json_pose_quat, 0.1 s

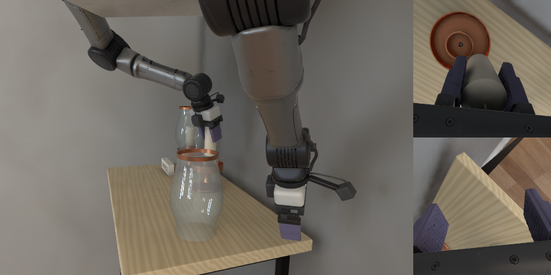R 35 -301 92, 39 -16 -91, -89 18 -42, 94. L 384 -72 195, 30 -23 -93, -61 -79 0, 38. Base. Camera -573 -208 351, 97 16 -16, 16 -99 2
{"right": {"position": [0.035, -0.301, 0.092], "rotation": [0.104, -0.611, 0.762, -0.189], "gripper": 0.094}, "left": {"position": [0.384, -0.072, 0.195], "rotation": [0.063, 0.930, -0.315, 0.180], "gripper": 0.038}, "base": [0.000, 0.000, 0.000]}

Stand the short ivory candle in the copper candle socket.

{"left": {"position": [0.410, -0.062, 0.188], "rotation": [0.062, 0.930, -0.315, 0.180], "gripper": 0.000}}
